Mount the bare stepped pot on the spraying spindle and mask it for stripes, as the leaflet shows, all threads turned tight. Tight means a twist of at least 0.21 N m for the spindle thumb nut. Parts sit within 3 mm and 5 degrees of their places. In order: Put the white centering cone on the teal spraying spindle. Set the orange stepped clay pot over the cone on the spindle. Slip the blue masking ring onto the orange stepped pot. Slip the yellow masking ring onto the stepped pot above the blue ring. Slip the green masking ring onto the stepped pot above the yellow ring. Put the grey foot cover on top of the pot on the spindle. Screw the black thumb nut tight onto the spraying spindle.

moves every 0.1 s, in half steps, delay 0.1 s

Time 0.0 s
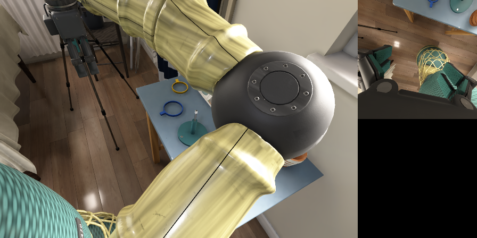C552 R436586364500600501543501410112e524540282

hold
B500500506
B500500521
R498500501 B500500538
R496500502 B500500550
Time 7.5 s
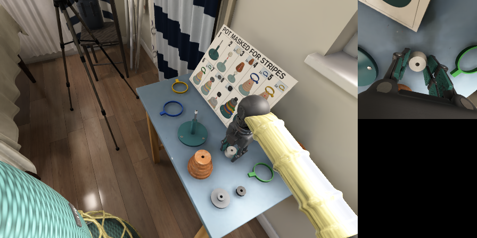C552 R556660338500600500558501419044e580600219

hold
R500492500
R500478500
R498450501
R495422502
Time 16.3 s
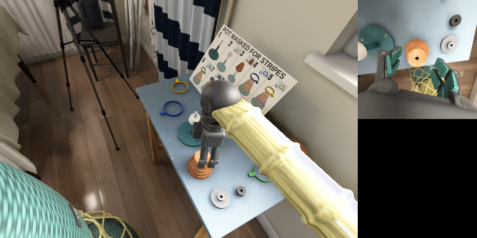C552 R525635322500600500501500400079e579581214

R498520501501500502500
R498530501
R498534501e503526503
R498528501e502518504
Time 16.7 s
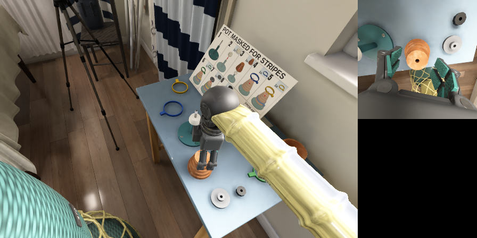C552 R525640323500600500501500400079e579583214

R498518501e501510502
R498508501
hold
hold
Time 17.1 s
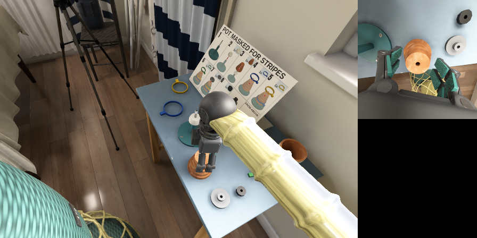C552 R525644323500600500501500400079e579586215

R500498500500500500463
hold
hold
hold
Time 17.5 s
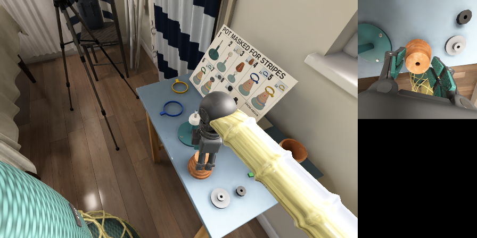C552 R525643323500600500501500400052e579586215

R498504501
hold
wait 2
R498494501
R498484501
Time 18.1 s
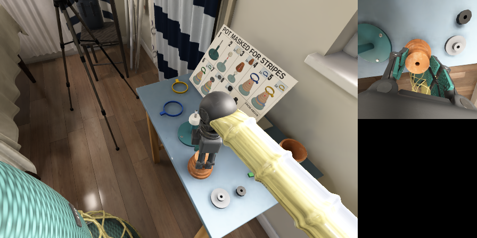C552 R525643323499600500501500400052e579586214

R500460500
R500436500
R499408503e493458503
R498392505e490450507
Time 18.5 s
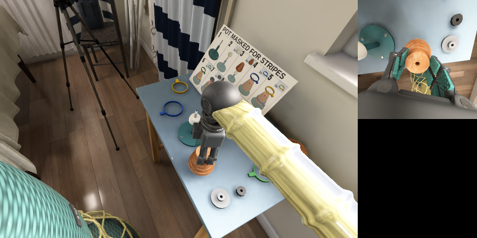C552 R525633323500600501501501400053e579582214

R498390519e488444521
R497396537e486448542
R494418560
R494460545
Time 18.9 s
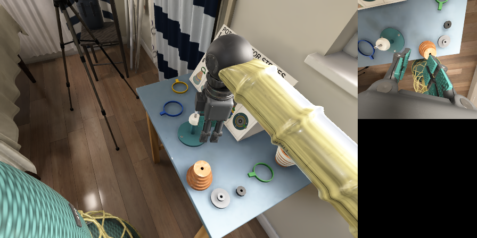C552 R524609328500600501501501400042e576570218

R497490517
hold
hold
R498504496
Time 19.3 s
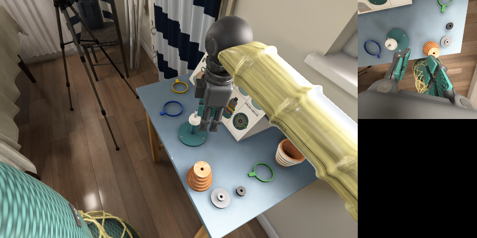C552 R523606332499600500501500400042e575567224

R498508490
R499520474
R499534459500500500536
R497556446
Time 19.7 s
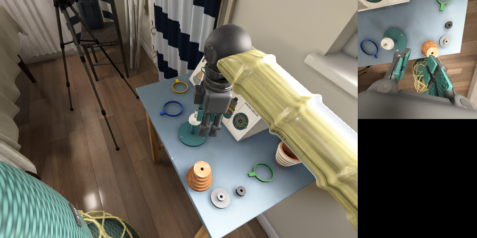C552 R523610328500600500501500400042e575568221

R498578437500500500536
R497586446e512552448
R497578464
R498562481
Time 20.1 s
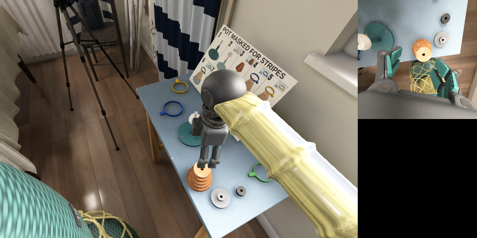C552 R523628316500600501501501400080e578579208

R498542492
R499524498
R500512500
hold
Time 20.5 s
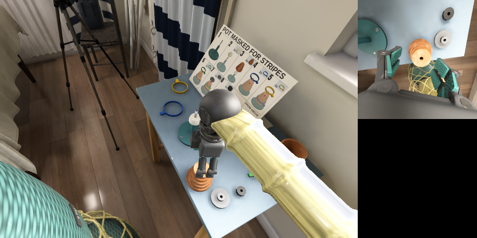C552 R523635315500600500501500400080e579582207

hold
R500500500
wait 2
R500504491
R501512482
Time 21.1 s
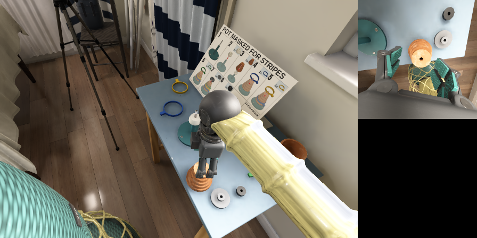C552 R523635314500600500501500400080e579582207

R500528485
R499538494499498498500
R499534498e503520501
R499520498e503520501
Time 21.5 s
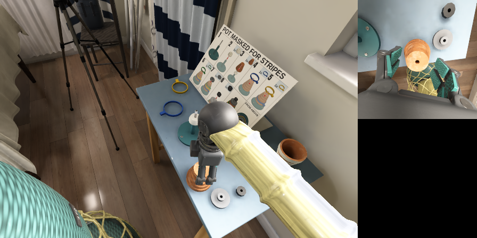C552 R523642312500600500502500400080e579586205

R499508498e502510499
hold
hold
R500500500500500500463
